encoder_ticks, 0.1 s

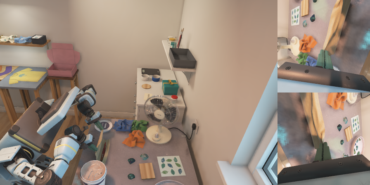R joints 150 34 -82 123 -102 88 -3, 530 -82 125, 58 14 -81, 81 0 58, 2. L joints 152 38 -81 122 -100 88 -8, 534 105 143, 58 -14 -80, -81 1 -59, 2. Torso joints 164. Base. Camera 786 -988 1129, 0 86 -52, 100 3 6
3758,2438,1114,3444,887,3050,2011,2,3776,2481,1128,3440,916,3048,1960,2,164,0,0,2048

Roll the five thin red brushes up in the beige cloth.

3756,2431,1119,3392,903,3046,1969,3,3771,2469,1130,3383,933,3047,1918,3,164,0,0,2048
